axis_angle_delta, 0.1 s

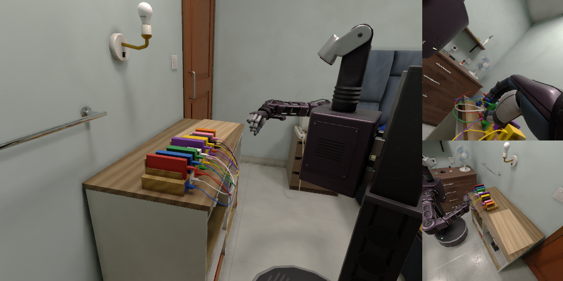R 368 -88 937, -5 66 -75, -8 75 66, 22, tips 13 22 105, 20 56 105, 5 57 105, -8 34 56, -18 34 49. Base. Camera -69 703 1214, 61 -71 -34, -75 -66 3

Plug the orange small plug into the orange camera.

position: -2.3 -1.2 -2.7; rotation: 0.58 0.78 -0.25 14.2; gripper: 2.2; thumb: 0.0 0.0 0.0; index: 0.1 0.0 0.0; middle: 0.0 0.0 0.0; ring: 0.0 0.0 0.0; little: 0.0 0.0 -0.1
base: 0.0 0.0 0.0
